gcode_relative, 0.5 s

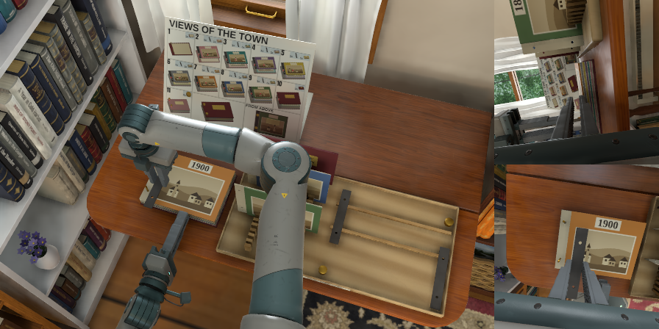R 674 -146 103, 0 0 -100, -61 -79 0, 23. L 573 -174 50, 80 -60 -6, -4 4 -100, 12. Base. Camera -27 -204 1305, 48 -12 -87, -32 -94 -4

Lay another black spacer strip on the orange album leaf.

T1 G91 G1 X30.8 Y5.3 Z-13.2 A-0.2 B-0.4 C0.0 S0.3
